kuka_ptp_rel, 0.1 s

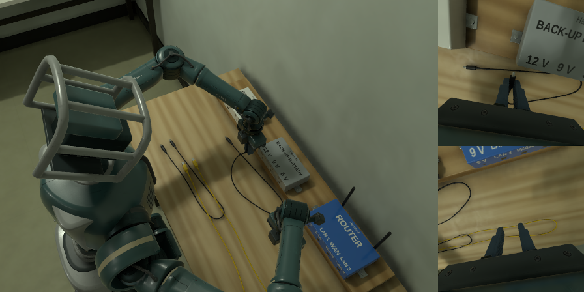R joints 117 59 -123 113 -81 76 -131, 419 -276 957, 0 1 -100, 0 -100 -1, 30. L joints 93 19 -107 77 -84 74 -123, 527 82 887, 0 0 -100, 2 -100 0, 11. Torso joints 390. Base. Camera 59 -538 2033, 27 49 -83, 89 -46 3

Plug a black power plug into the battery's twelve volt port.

R: PTP_REL {A1 -0.04, A2 0.04, A3 -0.01, A4 -0.08, A5 0.01, A6 -0.02, A7 -0.12}
L: PTP_REL {A1 -0.83, A2 -2.07, A3 -0.08, A4 -2.08, A5 0.00, A6 0.16, A7 -0.51}
L: GRIP(0.0)
